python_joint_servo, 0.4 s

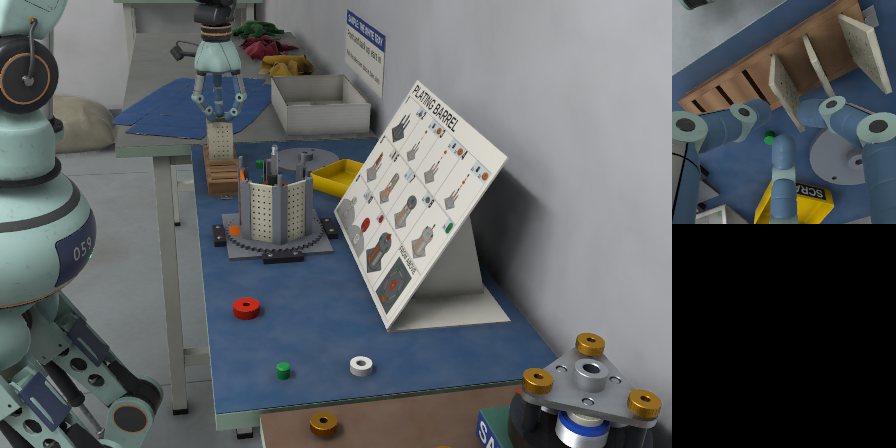R joints -55 16 120 -11 40 15, 219 337 128, 0 1 -100, 67 74 1, 22, tips 0 -19 146, 16 10 146, -16 9 147. Torso joints 260. Base. Camera 585 -1061 556, -8 90 -43, 99 10 3
arm.servo_j([-0.967, 0.271, 2.092, -0.192, 0.693, 0.270])
arm.gripper.move(0.022)
arm.move_thumb(0.000, -0.019, 0.146)
arm.move_index(0.016, 0.010, 0.146)
arm.move_middle(-0.016, 0.009, 0.147)
torso.move(0.260)
base.move(0.000, 0.000, 0.000)

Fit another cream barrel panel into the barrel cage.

arm.servo_j([-0.963, 0.316, 2.102, -0.205, 0.638, 0.290])
arm.move_middle(-0.016, 0.010, 0.146)
